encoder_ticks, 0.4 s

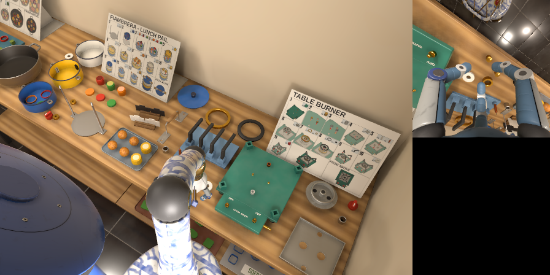R joints -45 11 -21 128 6 42 -72, 364 145 966, 0 0 -100, -3 100 0, 45, tips 0 -29 147, 27 15 147, -27 15 147. Torso joints 551. Base. Camera -85 -157 2079, 50 29 -81, 50 -86 1
1534,2173,1803,3508,2118,2522,1224,45,0,-29,147,27,15,147,-27,15,147,551,0,0,2048

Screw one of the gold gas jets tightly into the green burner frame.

1493,2259,1807,3529,2193,2422,1205,23,0,-18,144,13,8,143,-14,8,143,551,0,0,2048
